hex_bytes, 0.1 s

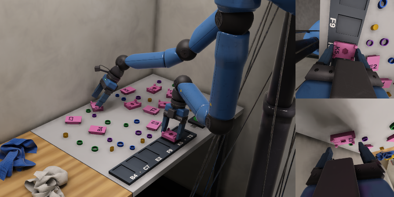R -198 918 1724, -54 82 -19, 32 0 -95, 85. L 150 921 1453, -15 97 -19, -78 0 63, 69. Base. Camera 966, 2 46 89, 100 -5 0

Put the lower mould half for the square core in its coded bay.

81E7FE82E8008008001887F880181E8008008004C2800800800
